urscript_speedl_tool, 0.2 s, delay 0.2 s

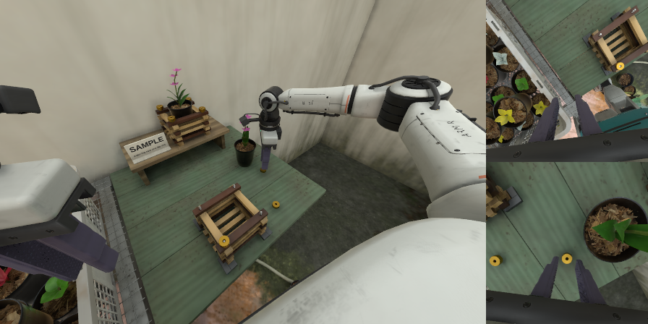R 86 450 480, 0 100 0, 1 0 100, 36. L -211 255 67, -1 100 0, 97 1 22, 35. Base. Camera 1304, 0 68 73, 100 0 0

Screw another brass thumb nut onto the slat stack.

speedl(in_tool([0.002, 0.000, 0.078, 0.00, 0.04, -0.04]), a=5) # right
rq_move(183) # right
speedl(in_tool([0.000, 0.000, 0.000, 0.00, 0.00, 0.00]), a=5) # left
rq_move(186) # left
set_base([0.000, 0.000, 0.00])
